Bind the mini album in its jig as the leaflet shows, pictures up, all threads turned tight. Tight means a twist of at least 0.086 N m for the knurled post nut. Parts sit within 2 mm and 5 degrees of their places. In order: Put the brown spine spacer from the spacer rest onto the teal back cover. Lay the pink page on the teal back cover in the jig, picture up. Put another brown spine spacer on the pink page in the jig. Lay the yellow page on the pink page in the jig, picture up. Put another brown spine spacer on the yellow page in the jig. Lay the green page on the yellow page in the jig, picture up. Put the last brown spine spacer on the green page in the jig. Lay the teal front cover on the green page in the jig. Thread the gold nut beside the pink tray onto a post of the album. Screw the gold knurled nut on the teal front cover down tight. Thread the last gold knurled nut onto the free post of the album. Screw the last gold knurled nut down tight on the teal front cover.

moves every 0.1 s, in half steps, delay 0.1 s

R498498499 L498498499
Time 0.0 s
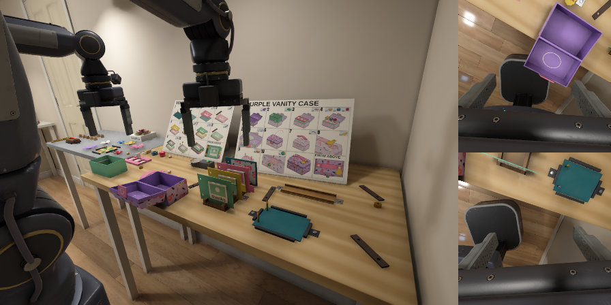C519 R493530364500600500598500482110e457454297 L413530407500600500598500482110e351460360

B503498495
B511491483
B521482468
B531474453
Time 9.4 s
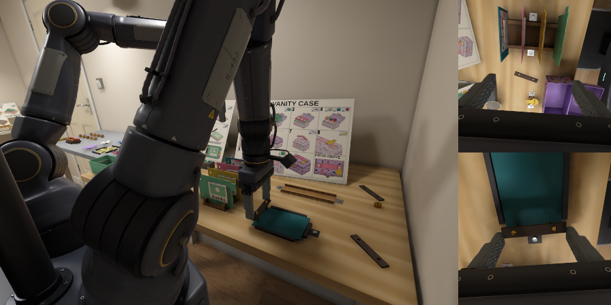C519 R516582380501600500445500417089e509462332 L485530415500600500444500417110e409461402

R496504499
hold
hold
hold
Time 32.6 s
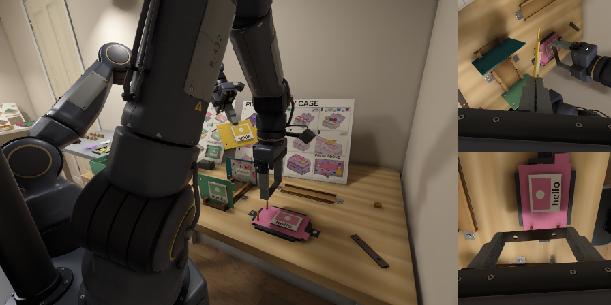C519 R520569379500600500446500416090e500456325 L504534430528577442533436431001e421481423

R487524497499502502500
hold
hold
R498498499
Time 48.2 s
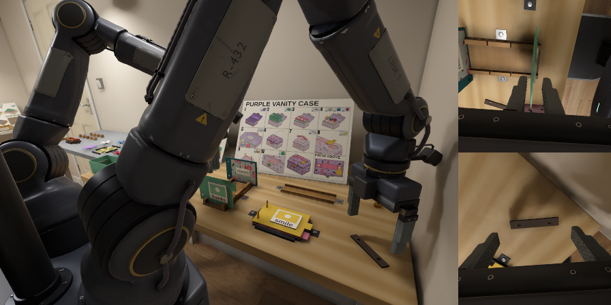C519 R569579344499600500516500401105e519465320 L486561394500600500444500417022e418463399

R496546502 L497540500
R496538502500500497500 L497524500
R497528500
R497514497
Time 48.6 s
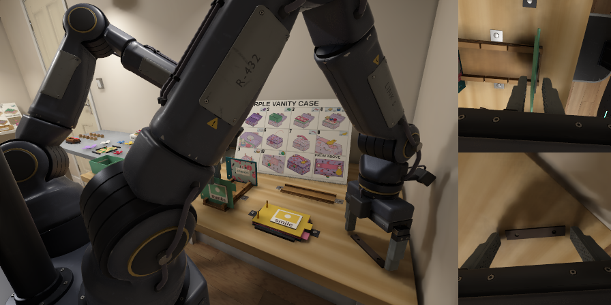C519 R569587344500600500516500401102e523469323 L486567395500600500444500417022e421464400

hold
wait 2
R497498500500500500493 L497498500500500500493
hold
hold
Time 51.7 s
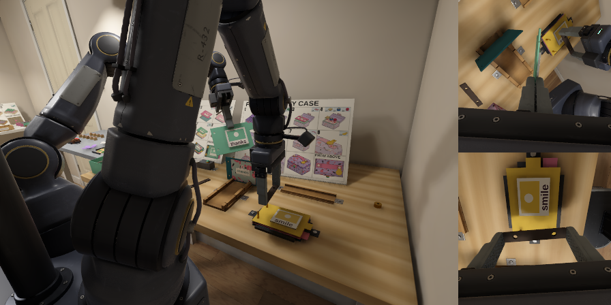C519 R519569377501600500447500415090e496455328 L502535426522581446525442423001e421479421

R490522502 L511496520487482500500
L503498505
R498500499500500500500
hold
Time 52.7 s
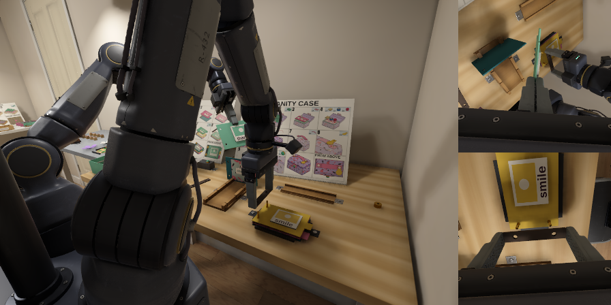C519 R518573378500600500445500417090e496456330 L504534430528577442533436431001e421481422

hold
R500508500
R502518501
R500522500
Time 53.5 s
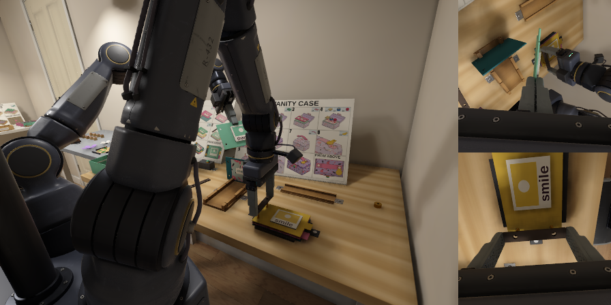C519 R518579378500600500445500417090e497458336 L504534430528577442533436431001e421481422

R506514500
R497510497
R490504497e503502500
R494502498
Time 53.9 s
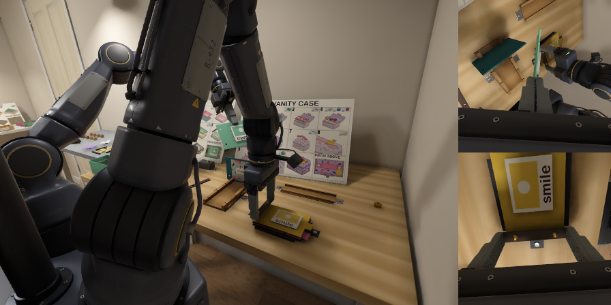C519 R518581378500600500444500417090e498459337 L504534430528577442533436431001e421481422

R506504500
R506504500
R496504499
hold
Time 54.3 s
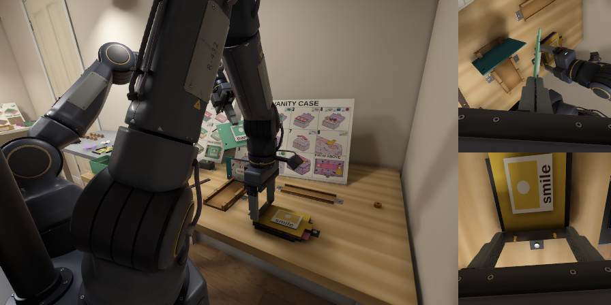C519 R518582378500600500444500417090e499459338 L504534430528577442533436431001e421481422

hold
hold
R498506499
R498512499500500500511
hold
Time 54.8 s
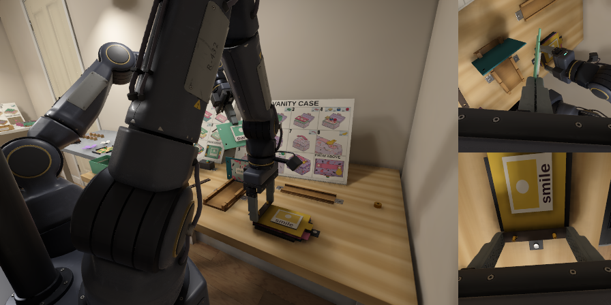C519 R518584378500600500445500417090e499460339 L504534430528577442533436431001e421481422

R498502499
hold
R498500499
hold
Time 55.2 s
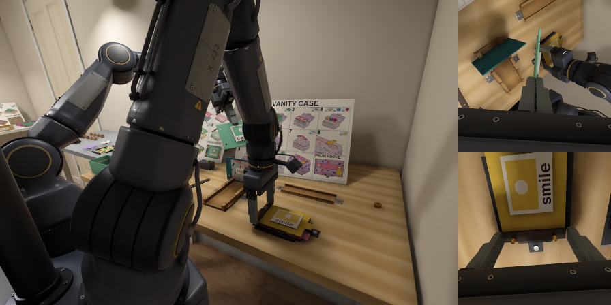C519 R518585378500600500445500417101e500460339 L504534430528577442533436431001e421481422

R498496499
R498490499
R498480499
R497460503503498500500
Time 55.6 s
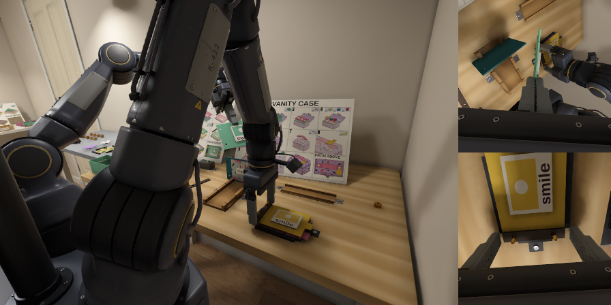C519 R518583378500600500445500417101e499460338 L504534430528577442533436431001e421481422

R494440510508492499510
R485426527520478499500
R475420542531466498500
R471426552539460497500
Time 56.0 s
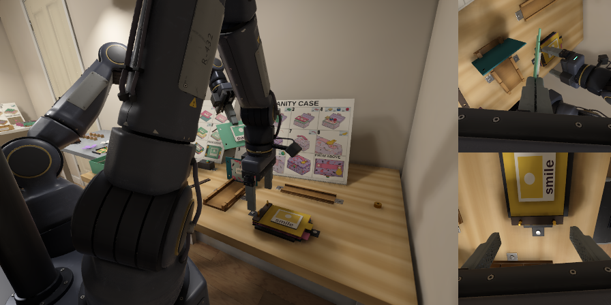C519 R516570383500599510454509411101e497455323 L504534430528577442533436431001e421481422

R467434556542456497500
R466438558542454497500
R463438558544452498500
R464436557544454498500
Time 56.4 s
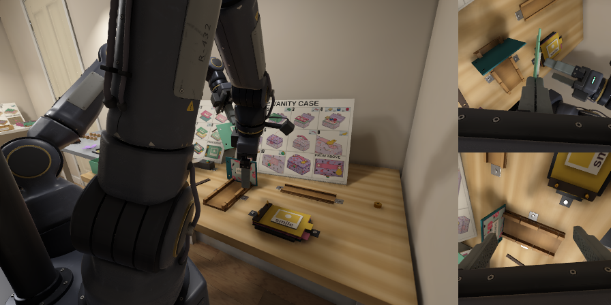C519 R509556395494592540486539409110e498454310 L504534430528577442533436431001e421481422

R463436555544454498500
R462434557545452497500
R464438551542456497500
R468446541535462499500
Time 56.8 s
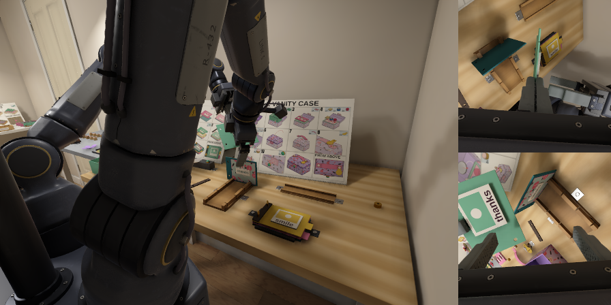C519 R502542407477575562516566426110e501455307 L504534430528577442533436431001e421481422

R474458530528470498500
R484474518517482499500
hold
hold
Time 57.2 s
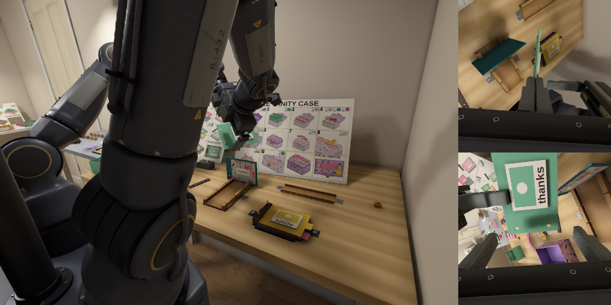C519 R497535413466564569528577442110e503456307 L504534430528577442533436431001e421481422

hold
R488514514500502500493
R478526529
R478528531
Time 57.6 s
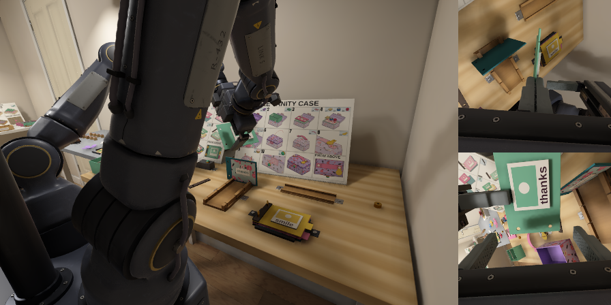C519 R497536414466564569528577442110e503456309 L504534430528577442533436431001e421481422

R485520524
R492510512
R496502502
hold
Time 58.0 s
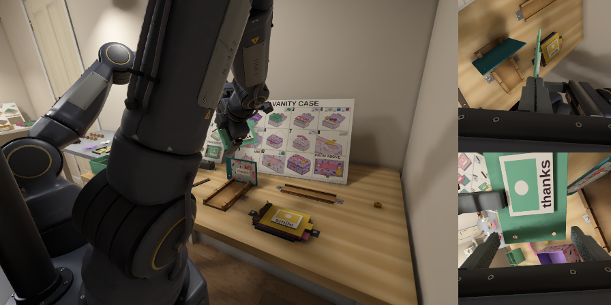C519 R494541420467564569528577442103e506458315 L504534430528577442533436431001e421481422

R498498499500500500493
hold
hold
R497500497500500500493
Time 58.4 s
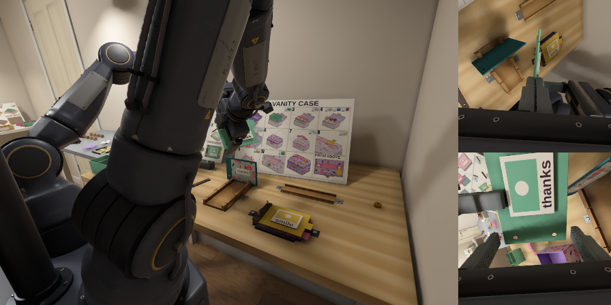C519 R493541420466564569528577442096e506458315 L504534430528577442533436431001e421481422

hold
R498498499500500500493
R498498499
R498498499500500500493
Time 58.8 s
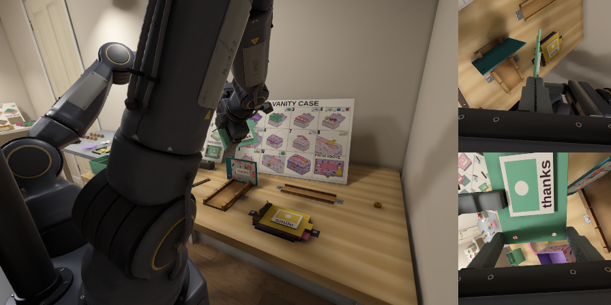C519 R493541420466564569528577442090e506458315 L504534430528577442533436431001e421481422

hold
hold
L498498499500500500517
hold
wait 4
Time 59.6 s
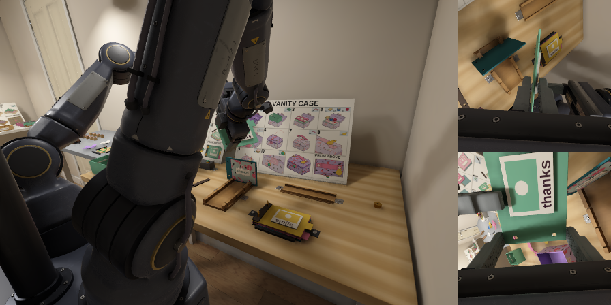C519 R493541420466564569528577442090e506458315 L504534430528577442534436431018e421481422

L495492503
L491478513
L487470521
L487470521
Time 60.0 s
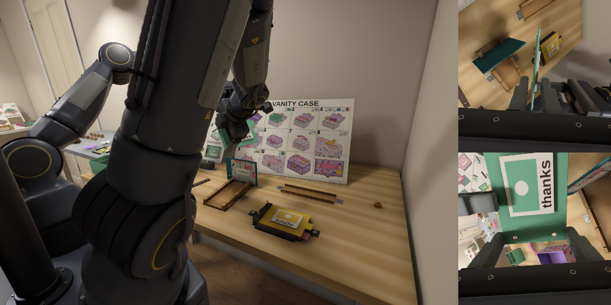C519 R493541420466564569528577442090e506458315 L503532431528577442533436431018e421481423

R505506488493506499500 L480490514505498504516
R516518472482520500500 L469524505512494508500
R528528455473532501500 L457552498521492513500
R536538443465538501500 L446570496528492516500
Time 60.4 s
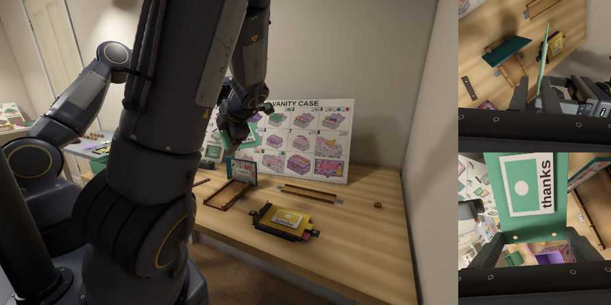C519 R496543416473570566521571433090e502456314 L498533435527581448538441429018e417477421

R541542437459544502500 L440578496531490519500
R542544433458546503500 L436582498531490519500
R542544430458546503500 L436580498531490519500
R540544432456546502500 L438578499530490520500
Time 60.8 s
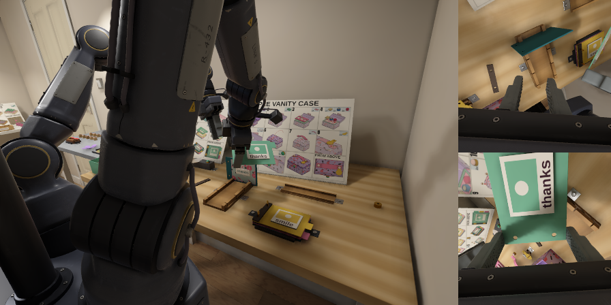C519 R505553402489587549495548413090e496454314 L485550434518593469550464421034e410469414

R537542432456546502500 L439576497528490519500
R539540430456546502500 L439578497531490519500
R537540429458546503500 L443568499528490516500
R535542432458546503500 L453554496522492514500
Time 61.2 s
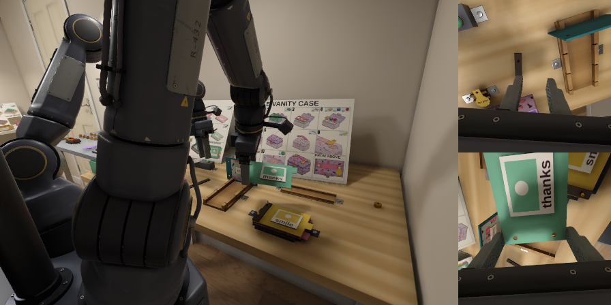C519 R513562388499598521464519409090e493453321 L473567434506599491559490420034e411465408

R526542446466536503500 L467536498515494510500
R513542469482518500500 L486514498
R505534485493508499500
R500516494
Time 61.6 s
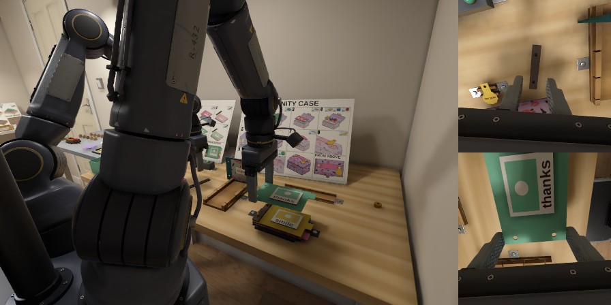C519 R518570378500600501445501416090e492455330 L467573434500600500562500422034e413465406

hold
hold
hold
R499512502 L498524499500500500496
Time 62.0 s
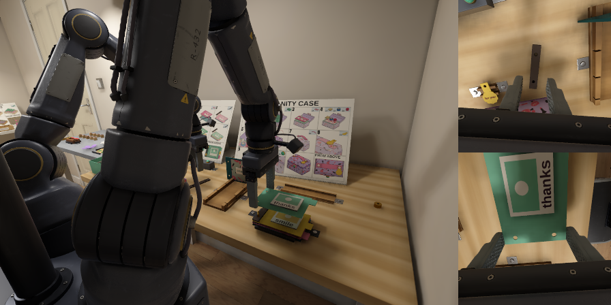C519 R518572378500600500444500417090e493455332 L467573434500600500562500422034e413465406

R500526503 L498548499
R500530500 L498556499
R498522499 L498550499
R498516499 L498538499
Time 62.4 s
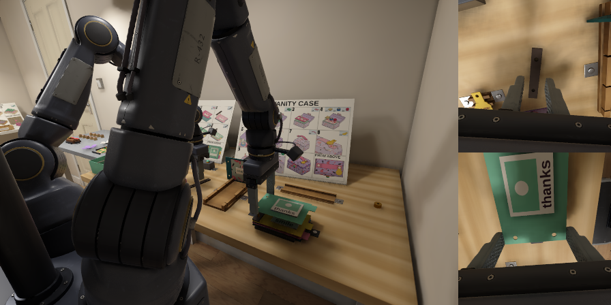C519 R518578378500600500444500417090e494457337 L467584434500600500562500422030e419469409

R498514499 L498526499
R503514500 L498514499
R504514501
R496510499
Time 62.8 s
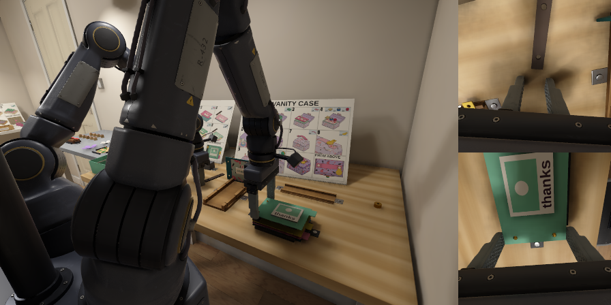C519 R519581378500600500444500417090e495458339 L467588434500600500562500422030e420471411

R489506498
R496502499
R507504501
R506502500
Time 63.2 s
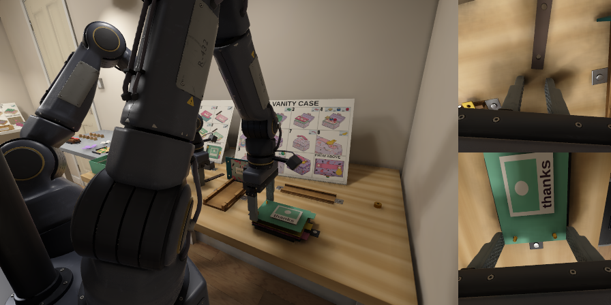C519 R518583378500600500444500417090e495459340 L467588434500600500562500422030e420471411

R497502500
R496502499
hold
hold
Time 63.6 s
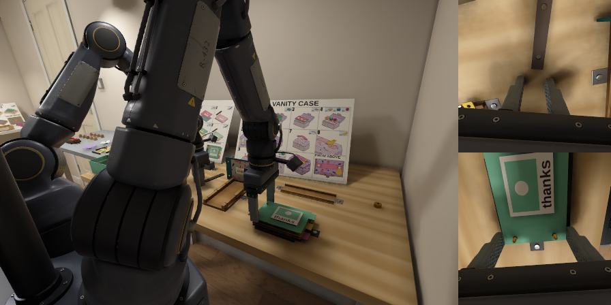C519 R518583378500600500444500417090e495459341 L467588434500600500562500422030e420471411

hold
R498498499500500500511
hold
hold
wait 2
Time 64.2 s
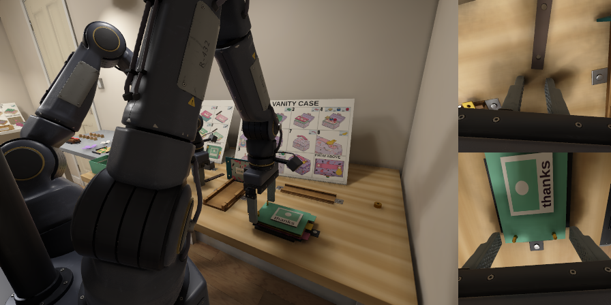C519 R518583378500600500444500417101e495459341 L467588434500600500562500422030e420471411

hold
R498494499 L498492499
R498486499 L498478499
R500470500503498500500 L498470499
R503452500506496500500 L500470500
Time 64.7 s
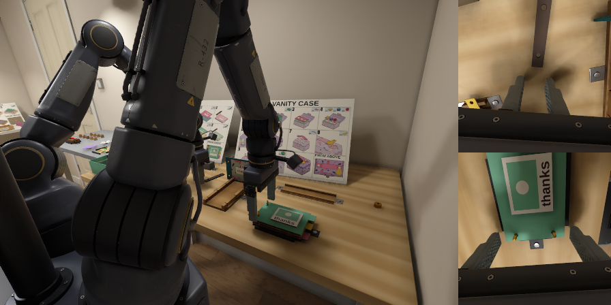C519 R518580378500600501445501417101e494458338 L467584434500600500562500422030e419469409

R513436503514486499510 L500470497500500500504
R526426507528470498500 L500464497
R535424509537458497500 L498458499
R536434510539456497500 L498462499
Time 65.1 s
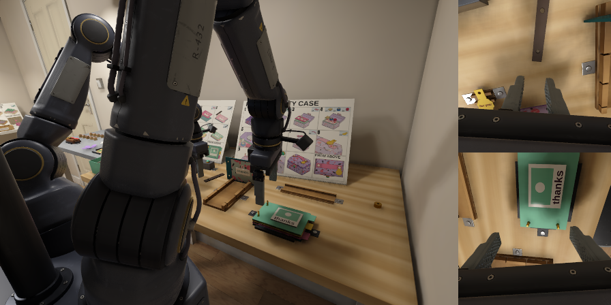C519 R523565380499598519462517409110e497454318 L467577434500600500562500422030e415466407

R536438513542454497500 L500472500
R536438513542454497500
R536436510542454497500 L498496499
R535436509542452497500
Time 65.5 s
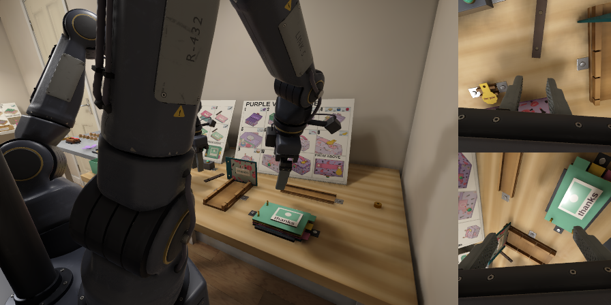C519 R531553382492590544490543410110e499455306 L467574434500600500562500422034e413465406

R532436509544452495500
R531434510545454497500
R528442508539458497500
R523452504531466498500
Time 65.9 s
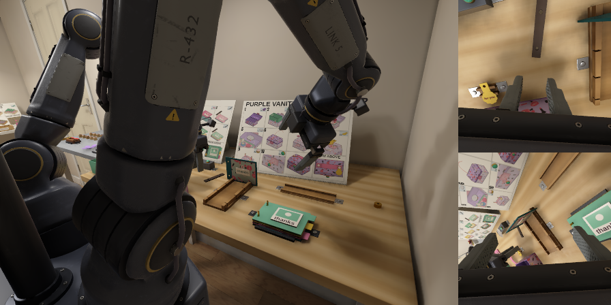C519 R539538384473570566521571433110e502456304 L467574434500600500562500422034e413465406

R511468502520478499500
R503484500510490498500
hold
R497498500500500500500
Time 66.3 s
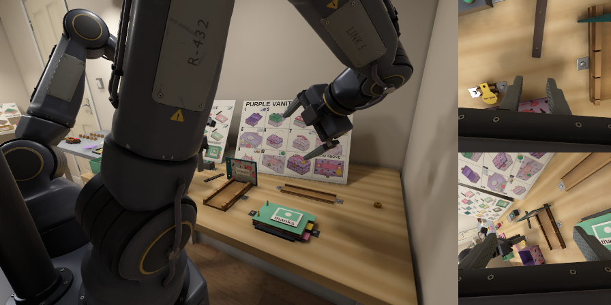C519 R541534385467564569529577443110e504457306 L467574434500600500562500422034e413465406

hold
hold
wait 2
R496500499
hold
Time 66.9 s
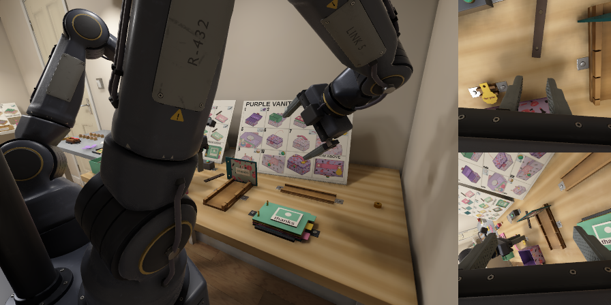C519 R541534385466564569528577442110e504457306 L467574434500600500562500422034e413465406

hold
hold
L505496504500518500540
L509494508500538500540
L514496512500554500540
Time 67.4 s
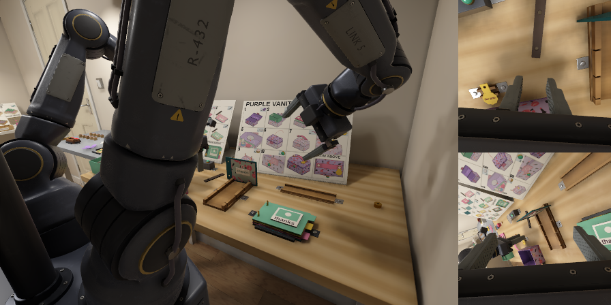C519 R541534385466564569528577442110e504457306 L468573434500600500555500416034e413465408

L517498514500564500540
L517500514500566500540
L518500513501566498536
L519500514501568498500
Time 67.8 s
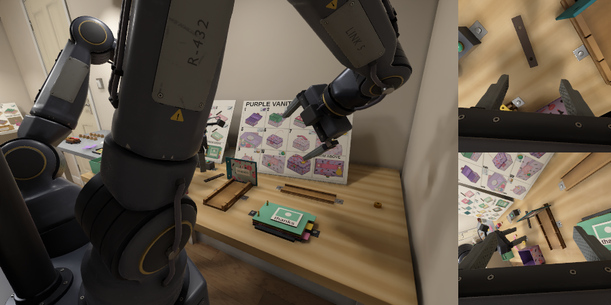C519 R541534385466564569528577442110e504457306 L472573437500600500511500401087e414469413

L518500516500568500500
L518500516500566500500
L517500514500568500500
L517500514500566500500
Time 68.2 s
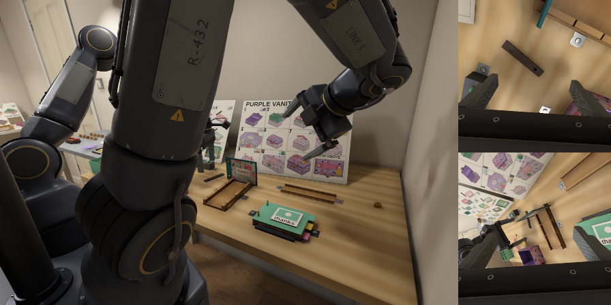C519 R541534385466564569528577442110e504457306 L476573441500600500462500408104e414473418

L517500514500564500500
L515500510500556500500
L511498509501544498500
L505498504501526498500
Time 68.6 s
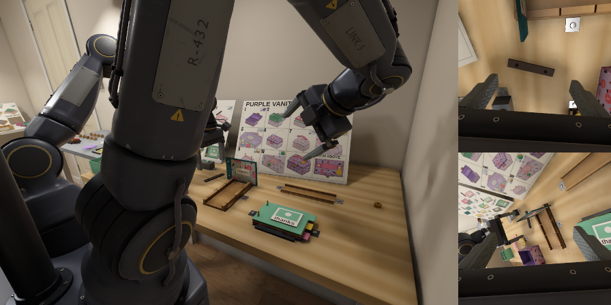C519 R541534385466564569528577442110e504457306 L480573443499600500426500433104e415477421

hold
hold
L498524499498498499497
L498548499
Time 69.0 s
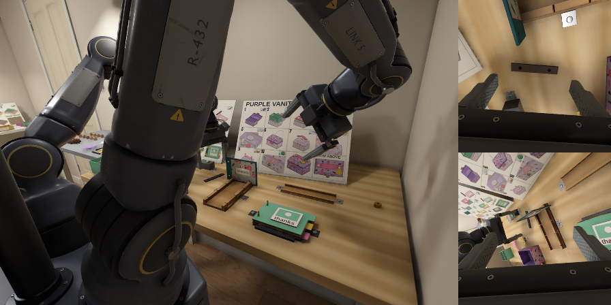C519 R541534385466564569528577442110e504457306 L481574444500600501421500439104e416478422

L497554500500500500500
L498550499
L498538499
L497528497
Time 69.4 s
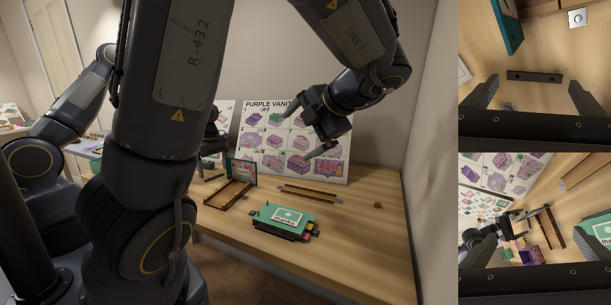C519 R541534385466564569528577442110e504457306 L481585444500600500421500439101e419483425

L497514497
hold
hold
L499498502500500500493
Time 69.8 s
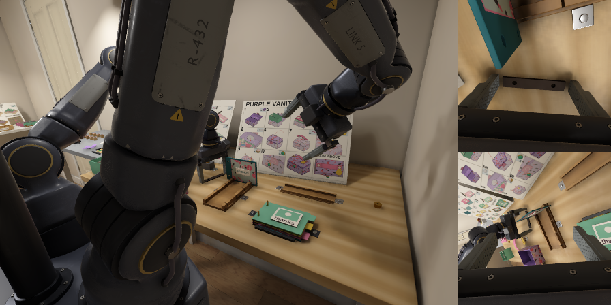C519 R541534385466564569528577442110e504457306 L481588444500600500421500439101e420483425

hold
hold
hold
hold
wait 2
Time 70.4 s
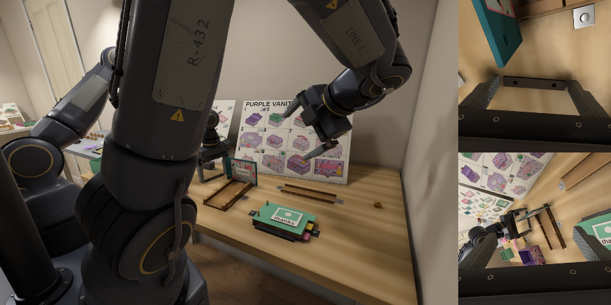C519 R541534385466564569528577442110e504457306 L481588444500600500421500439101e420483425

hold
L498498499500500500493
hold
L498500499500500500493
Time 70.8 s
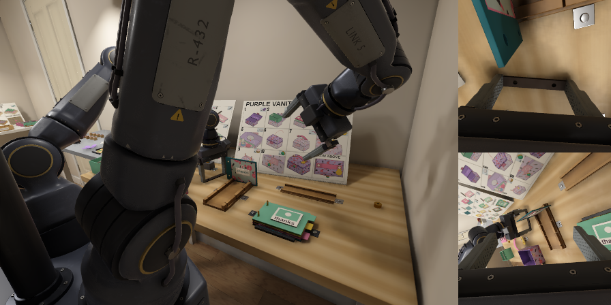C519 R541534385466564569528577442110e504457306 L481588444500600500421500439090e420483425

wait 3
L498470499
L498440499
L498416499
L500408494
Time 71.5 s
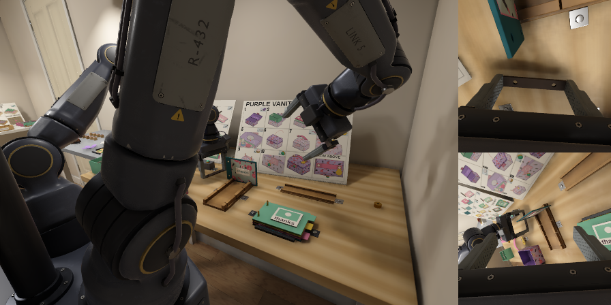C519 R541534385466564569528577442110e504457306 L481580444500600500421500439090e416479423

L509404481500498500500
L519410463500494500500
L531434442500492500500
L541460427500490500500
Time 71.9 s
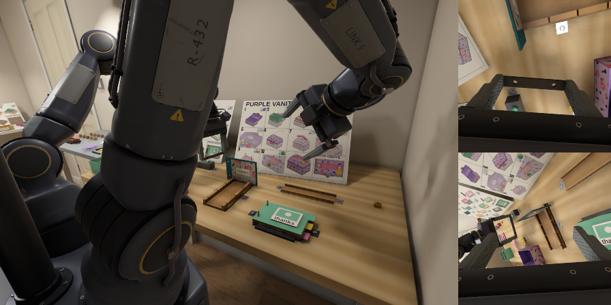C519 R541534385466564569528577442110e504457306 L484560438500600500423500436090e415472416

L548480417500488500500
L549492413500488500500
L547498411500488500500
L549500410498488499500
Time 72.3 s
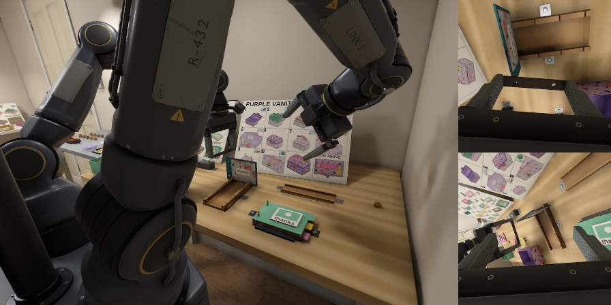C519 R541534385466564569528577442110e504457306 L494557420500600501428500430090e423471409

L550500411498488499500
L549500413500488500500
L547500411500488500500
L547500411500488500500
